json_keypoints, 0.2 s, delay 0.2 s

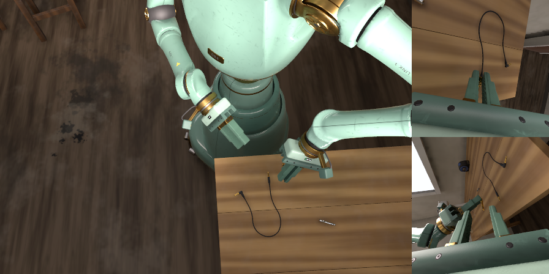R 270 196 104, 8 93 -36, 14 -36 -92, 34. L 257 340 59, 51 -12 -85, 55 -72 43, 8. Camera 637 472 1091, -29 -33 -90, -67 74 -6
{"right": {"points": [260.6, 84.2, 146.3, 266.2, 205.8, 128.5, 274.0, 186.1, 78.8]}, "left": {"points": [195.5, 354.4, 160.6, 264.8, 330.4, 64.6, 249.5, 350.4, 52.6]}}

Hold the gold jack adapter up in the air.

{"right": {"points": [259.3, 111.0, 141.2, 263.5, 232.9, 125.5, 264.4, 214.4, 74.8]}, "left": {"points": [209.7, 349.3, 166.3, 282.2, 307.2, 79.9, 271.0, 318.1, 67.4]}}
